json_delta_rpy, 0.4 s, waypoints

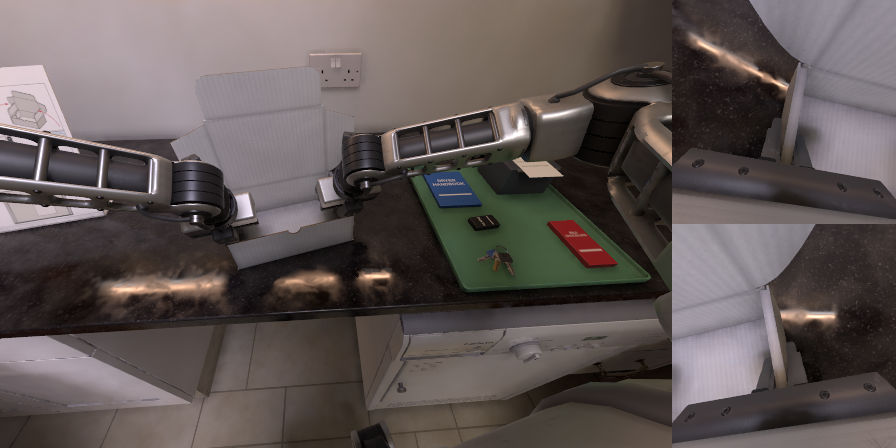R 517 -137 22, 53 3 -85, 5 -100 0, 10. L 507 88 22, 52 3 -85, 5 -100 0, 9. Base. Head -15 46. Camera 112 -21 394, 68 -18 -71, -26 -96 0

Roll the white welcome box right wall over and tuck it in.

{"right": {"position": {"x": 2.7, "y": 0.0, "z": 5.6}, "rotation": {"roll": -0.2, "pitch": 1.0, "yaw": 0.0}, "grip": 0.31}, "left": {"position": {"x": 0.9, "y": -0.4, "z": 7.9}, "rotation": {"roll": 0.1, "pitch": 0.1, "yaw": -0.1}, "grip": 0.31}, "head": {"pan": 0.1, "tilt": -0.1}}
